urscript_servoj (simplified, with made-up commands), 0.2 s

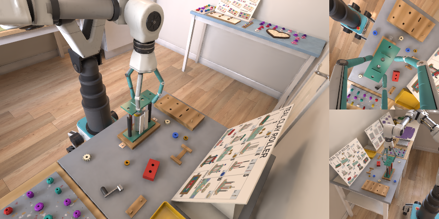R joints 119 38 -104 124 107 -81 82, 483 -85 181, 0 -1 -100, 100 0 0, 72, tips 0 -46 200, 34 22 200, -34 22 199. Torso joints 307. Base. Camera 835 -450 637, -41 60 -69, 76 64 10
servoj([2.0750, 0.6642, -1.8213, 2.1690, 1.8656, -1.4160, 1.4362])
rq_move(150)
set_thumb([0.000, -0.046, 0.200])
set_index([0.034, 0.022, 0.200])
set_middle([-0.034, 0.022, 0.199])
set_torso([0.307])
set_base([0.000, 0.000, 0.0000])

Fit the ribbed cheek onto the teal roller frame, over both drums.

servoj([2.0569, 0.6639, -1.8328, 2.1761, 1.8403, -1.4025, 1.4440])
rq_move(156)
set_thumb([0.000, -0.041, 0.200])
set_index([0.035, 0.020, 0.200])
set_middle([-0.034, 0.019, 0.199])
set_base([0.000, 0.000, -0.0001])
